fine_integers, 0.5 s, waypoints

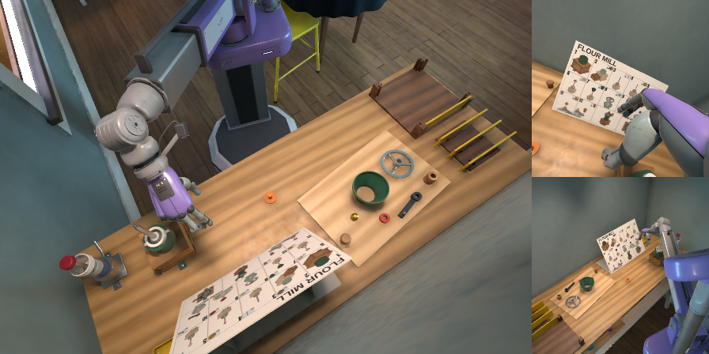R 744 -191 267, -2 22 -98, 99 11 0, 67, tips 15 6 122, 23 89 123, 6 88 123, -9 31 78, -18 32 70. Base. Camera 980 -52 843, -42 4 -91, 25 97 -8
74431,-19144,26711,-19856,-22109,-2261,6715,1523,630,12228,2320,8859,12285,623,8831,12318,-861,3143,7841,-1802,3223,7022,0,0,0

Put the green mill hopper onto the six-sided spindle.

74403,196,21520,-19653,-23269,-1346,6713,1522,638,12229,2314,8808,12285,620,8851,12319,-862,3136,7761,-1754,3267,7025,-1,10,6
